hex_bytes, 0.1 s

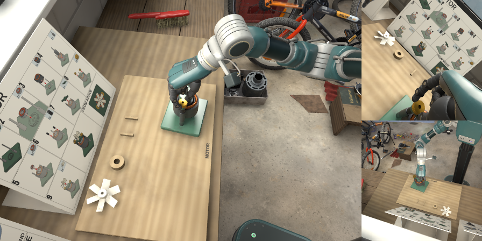R 21 582 458, 0 100 0, -100 0 -9, 2, tips 3 35 124, 28 58 126, 6 45 69, -10 41 62, -22 41 57. Camera 721, 2 83 56, 100 -3 0

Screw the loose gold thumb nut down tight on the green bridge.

800800800800800800FF78147F87F37F18047FC800800800800800800800800800
